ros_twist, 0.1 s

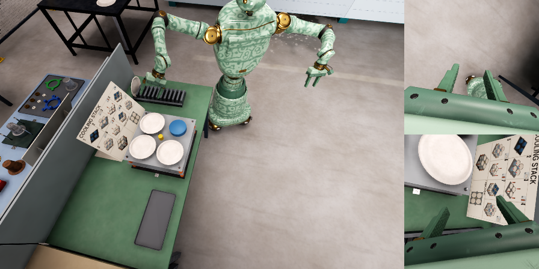R 375 -685 263, 26 -56 -79, -2 -82 57, 95. L 468 351 162, 24 -11 -96, -8 -99 9, 50. Base. Camera 1190 -544 1127, -48 10 -87, 23 97 -2

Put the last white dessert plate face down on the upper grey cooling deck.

right_twist: {linear: {x: -0.212, y: -0.088, z: -0.013}, angular: {x: 0.52, y: 0.03, z: -0.35}}
right_gripper: {position: 0.095}
left_twist: {linear: {x: 0.000, y: 0.000, z: 0.000}, angular: {x: 0.00, y: 0.00, z: 0.00}}
left_gripper: {position: 0.050}
cmd_vel: {linear: {x: 0.000, y: 0.000}, angular: {z: 0.00}}
